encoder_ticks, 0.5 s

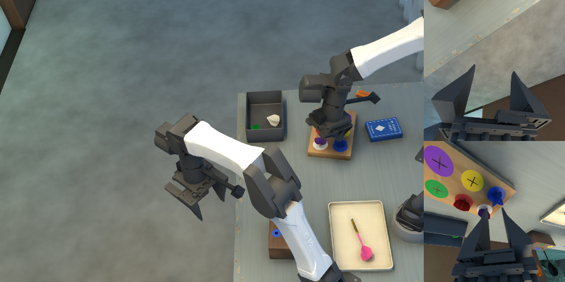R joints 41 4 110 55 86 -28, 288 -113 72, 9 18 -98, -94 35 -2, 30. L joints 2 26 72 83 93 -3, 399 299 128, -1 6 -100, 10 99 6, 75. Camera -246 841 1323, 49 -45 -75, -77 -62 -13
2513,2097,3302,2672,3022,1725,30,2074,2339,2865,2993,3111,2011,75

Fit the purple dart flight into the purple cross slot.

2487,2222,3185,2690,3013,1698,30,2074,2339,2865,2993,3111,2011,75
